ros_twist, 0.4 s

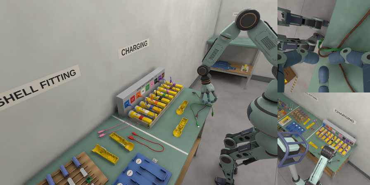R 303 99 29, -36 8 -93, 90 -21 -37, 19, tips 0 -17 133, 15 9 132, -15 9 132. Base. Camera 194 1087 679, 52 -67 -53, -81 -59 -4

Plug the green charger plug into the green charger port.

twist: {linear: {x: 0.059, y: 0.032, z: -0.002}, angular: {x: 0.01, y: -0.01, z: 0.69}}
gripper: {position: 0.019}
thumb: {thumb_x: 0.000, thumb_y: 0.000, thumb_z: 0.000}
index: {index_x: 0.000, index_y: 0.000, index_z: 0.000}
middle: {middle_x: 0.000, middle_y: 0.000, middle_z: 0.000}
cmd_vel: {linear: {x: 0.000, y: 0.000}, angular: {z: 0.000}}
